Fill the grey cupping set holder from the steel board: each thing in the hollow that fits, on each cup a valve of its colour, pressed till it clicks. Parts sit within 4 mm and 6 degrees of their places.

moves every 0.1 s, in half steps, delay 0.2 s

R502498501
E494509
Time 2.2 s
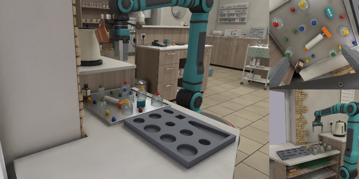C517 R485535487500600500540500408110

E479530
E465550
E461556
E471541
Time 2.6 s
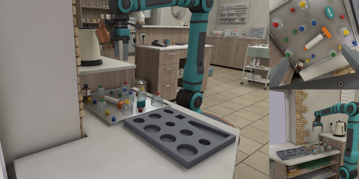C517 R485535487500600500540500408110

hold
hold
hold
hold
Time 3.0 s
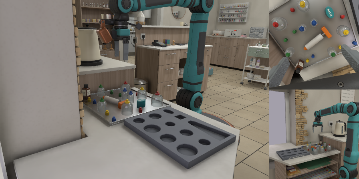C517 R485535487500600500540500408110

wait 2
R508498477500500500460
R514498452500500500460
R523498421500500500463
R529500404
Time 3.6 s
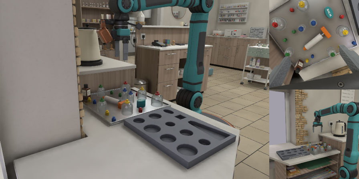C517 R485535484500600500540500408080

R534516393
R534536391
R530550400
R526554415
